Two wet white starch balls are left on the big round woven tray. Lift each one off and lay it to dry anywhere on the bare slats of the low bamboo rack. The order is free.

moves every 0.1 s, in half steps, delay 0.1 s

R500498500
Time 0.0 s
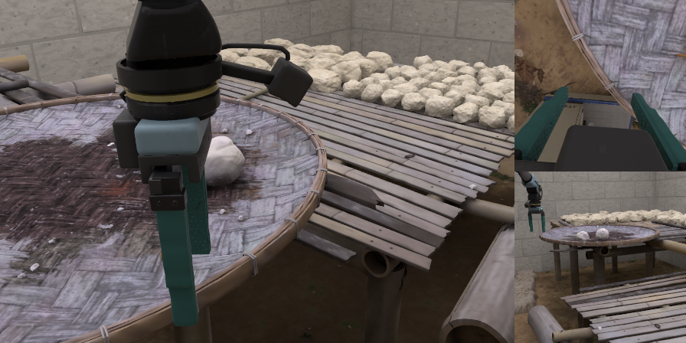C525 R484563332500600500502500600080e561455349

R500490508500498500500
R501478523500492500500
R502468544500488500500
R502464560500488500500
R501464574500486500500
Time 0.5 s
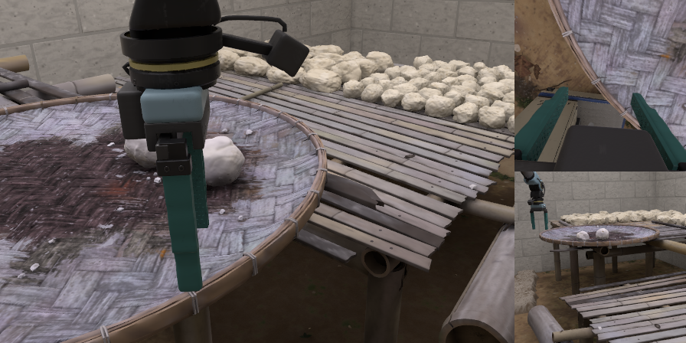C525 R485558339500600500496500600080e562454352

R500468588500484500500
R500478597500486500500
R500486598500486500500
R501494601500486500500
R501500601500484500500
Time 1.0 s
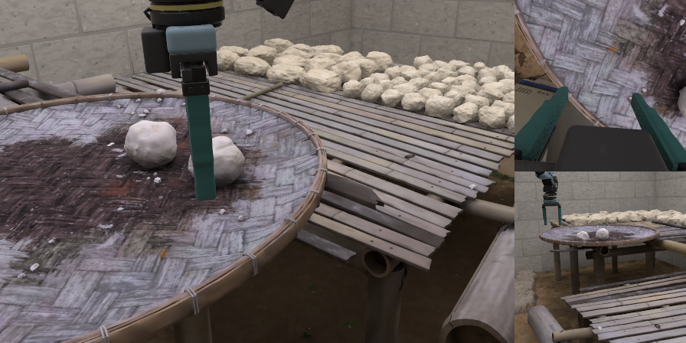C525 R484552363500600500483500598080e566452362

R501504601502484500500
R501504601502486500500
R500504598500486500500
R499504600500486500500
R501504593500486500500
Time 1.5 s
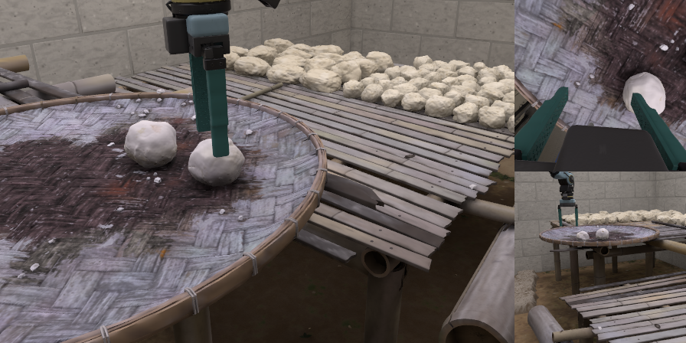C525 R484553390500600500469500595080e566454374

R502504579500486500500
R502502562502486500500
R500500545502488500500
R500500527500492500500
hold
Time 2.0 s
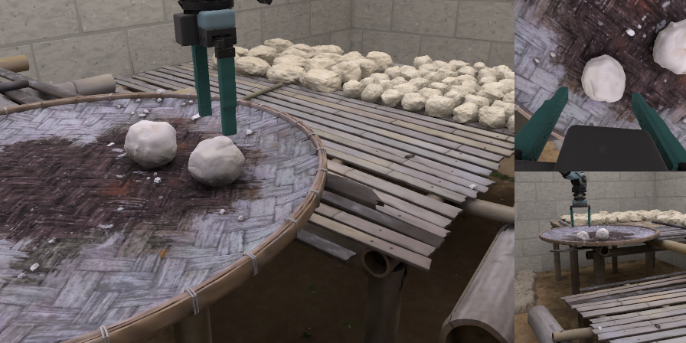C525 R484554408500600500458500591080e564458383

R501498502
hold
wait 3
R502498499
hold
hold
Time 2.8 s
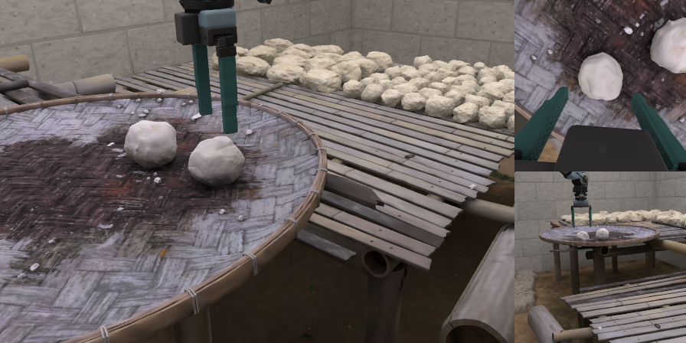C525 R485554408500600500457500590080e564458384

R500500500
R496514499
R495530497
R497544497
R496550499
R498552500
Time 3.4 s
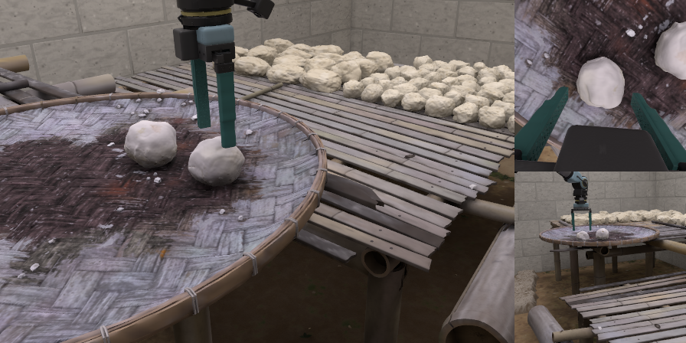C525 R484560408501600500457500590080e562460385

R500552500
R500542500
R500528500
R500512498
hold
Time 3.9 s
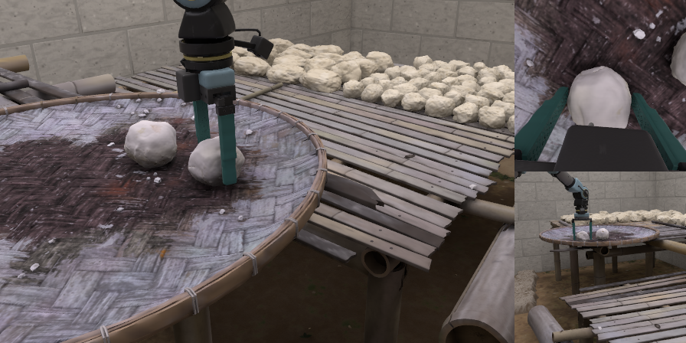C525 R483573408501600500457500590080e558465386

R502498500
R502498500500500500497
hold
R500498500500500500497
hold
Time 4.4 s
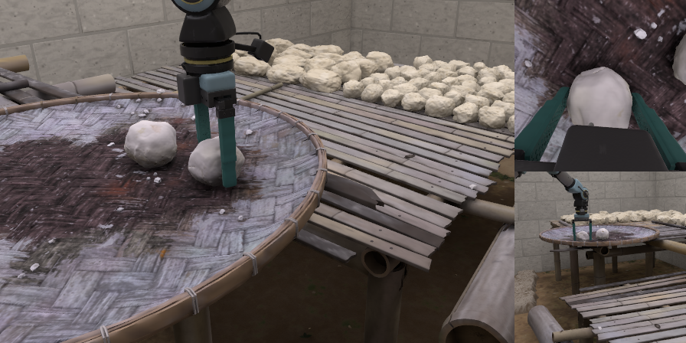C525 R483573408500600500457500590077e558465386

R500498500500500502497
hold
R502498500500500500497
hold
R502498500500500500497
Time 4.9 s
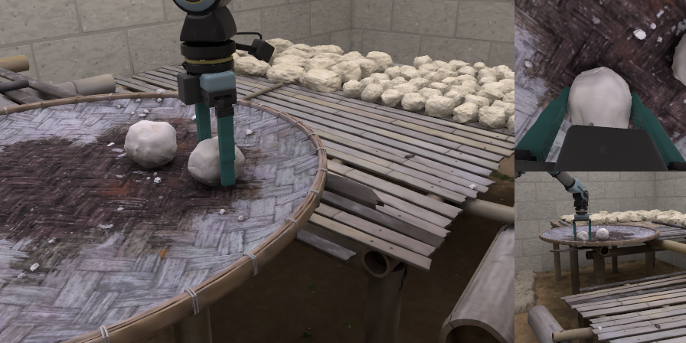C525 R483573408500600500457500590070e558465387

hold
R500498498500500500497
hold
R500498500500500500497
hold
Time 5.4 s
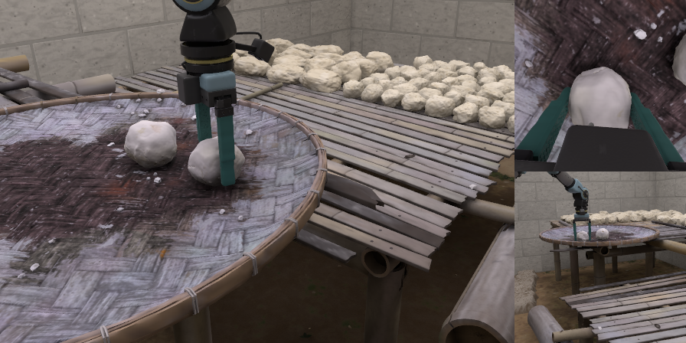C525 R483573408500600500457500590068e558465387

R502498500500500500497
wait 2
R502482500
R505464505
R518448519502502500497
R535442533
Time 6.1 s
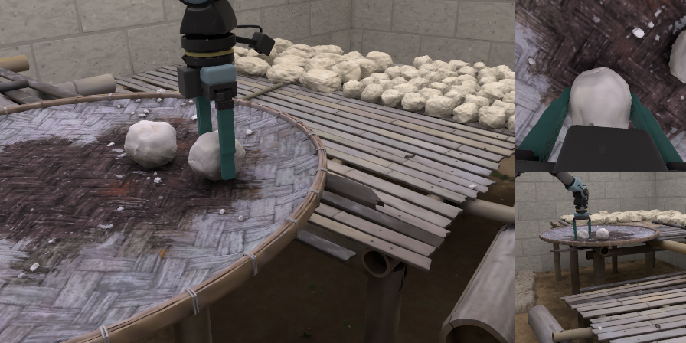C525 R484570408500600500457500590067e560463386

R556444552500504500500
R568456567500506500500
R579470576500508500500
R581480576500508500500
R580488578500508500500
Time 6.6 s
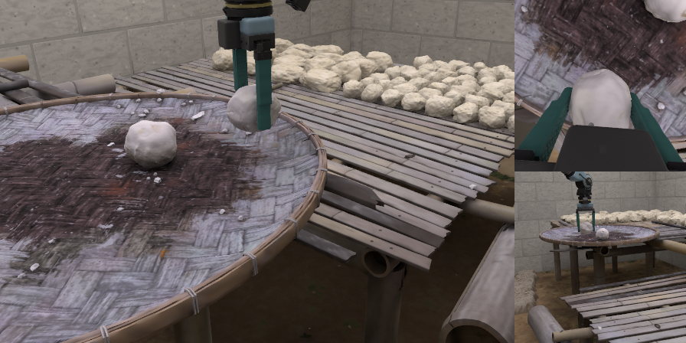C525 R499558423500600500461500592067e572455389

R580494578500506500500
R580496578500506498500
R582498579500508498500
R581502576500508500500
R581506576500508500500
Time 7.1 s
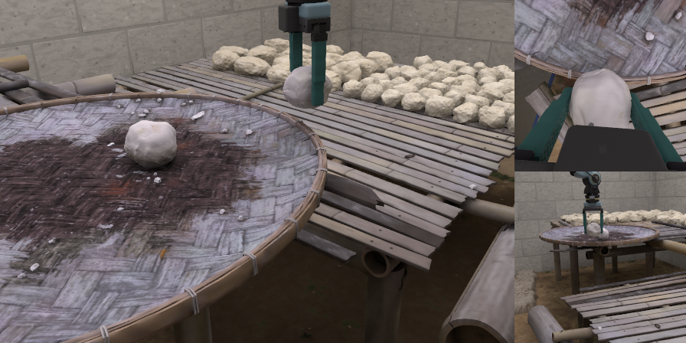C525 R520557444500600500467500595067e583452395

R579516576500506500500
R577528575500506500500
R576540571502508499500
R572548568502508499500
R567558563500506500500
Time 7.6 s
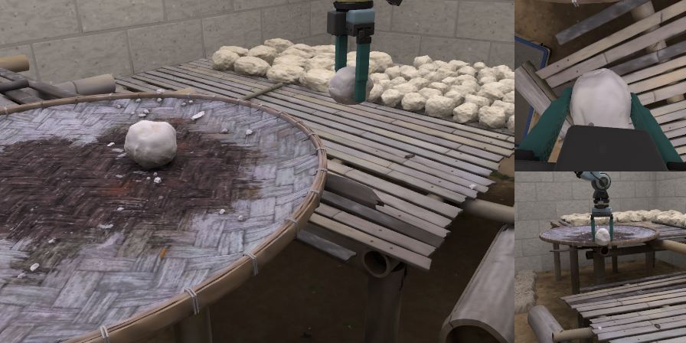C525 R541564464500600500474500597067e590454404

R564566560500506500500
R559572557502508500500
R557574554502508500500
R557576554500508500500
R557576554500506500500
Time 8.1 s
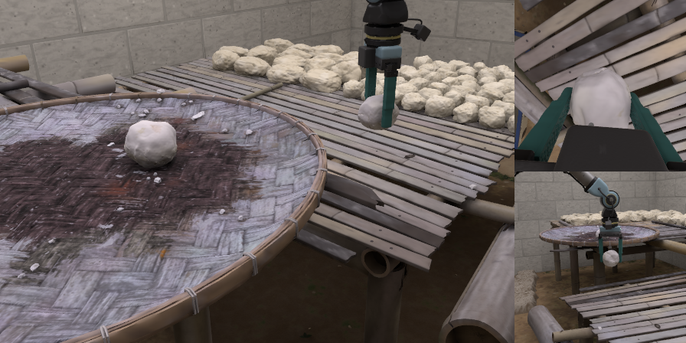C525 R558582480500600500481500598067e593464418

R552582549500506500500
R544586541502506500500
R525582524502506500500
R513574513
R505558505
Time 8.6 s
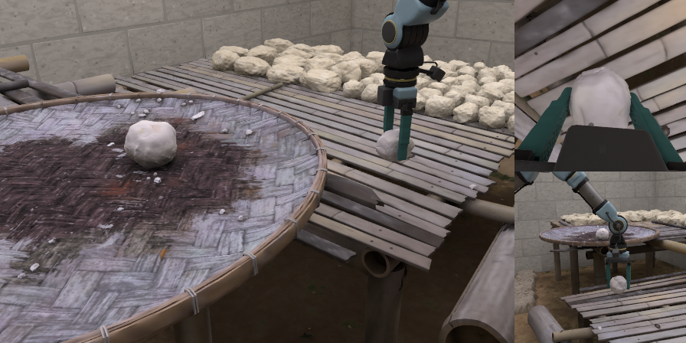C525 R570605492500600500486500599067e596479433

R504536501
R500516498
hold
hold
hold
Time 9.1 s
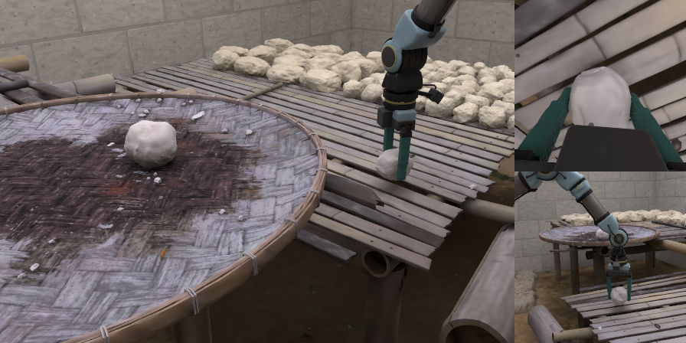C525 R571614493500600501487499599067e595485436

hold
hold
R500496500
hold
R500496500
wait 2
R500498500
R500504500
R500508498
R500508498
R500508498
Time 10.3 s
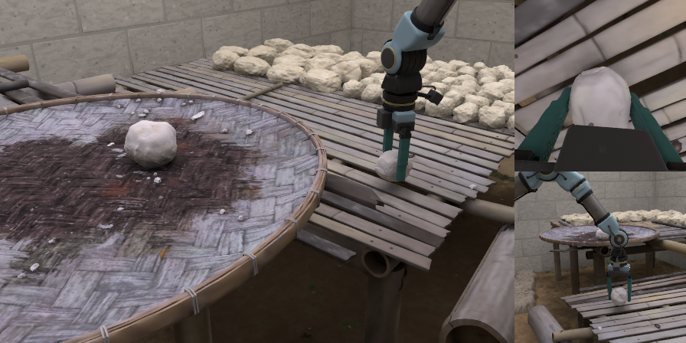C525 R571616493500600501487499599067e594486437

R500508500
R500508500
R500508500
R500508498
R500508498
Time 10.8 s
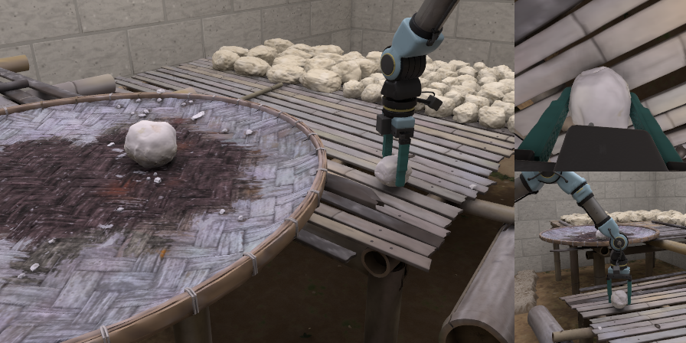C525 R571619493500600501487499599067e594488438

R500508498
R500508500
R500508500
R500508500
R500496500
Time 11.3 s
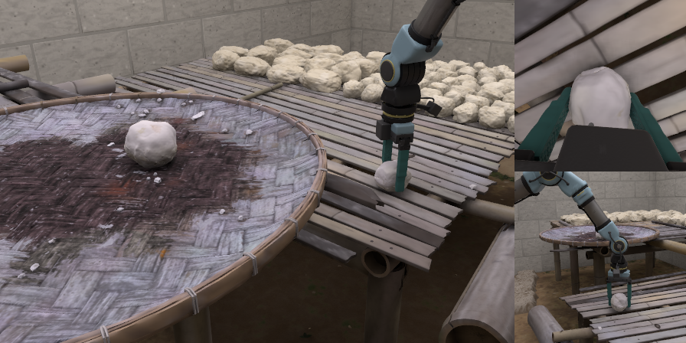C525 R571622493500600501487499599067e594490439

hold
hold
hold
hold
hold
R500498498500500500514
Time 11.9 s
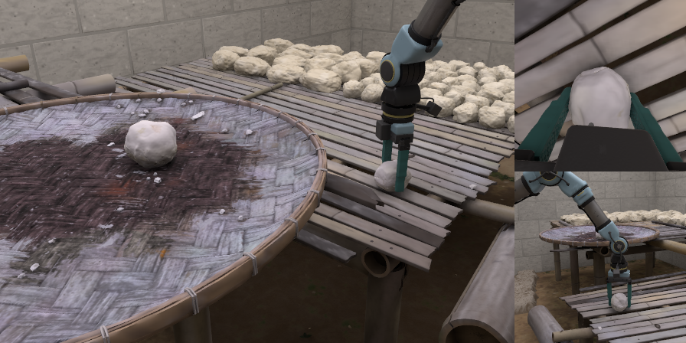C525 R571622493500600501487499599067e594490439

hold
hold
R502500500
hold
hold
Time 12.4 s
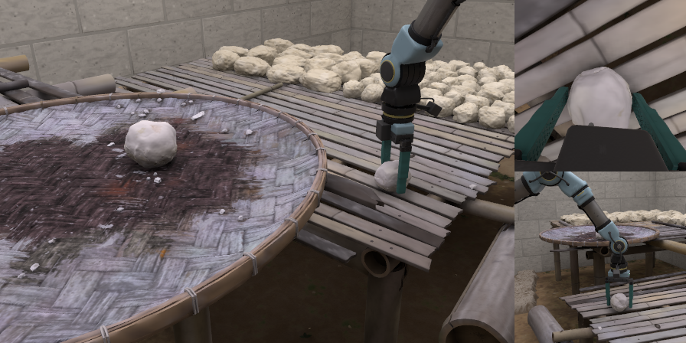C525 R571622493500600500487500599080e594490439

R500494500
R500476498
R499456498
R497436497
R489422493
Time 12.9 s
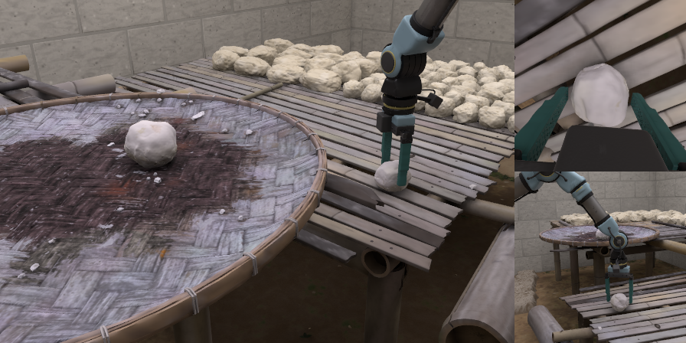C525 R571616493500600501487499599080e594487437

R477410486
R462406477500502500500
R448410467500504500500
R437420461498506500500
R431426459498506500500
